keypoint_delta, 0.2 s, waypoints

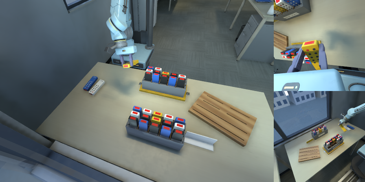R -89 402 547, 10 88 -46, -93 25 28, 39. Base. Camera 624, -4 75 66, 100 5 0

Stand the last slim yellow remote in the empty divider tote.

R546504531470486480542470456 B500500500
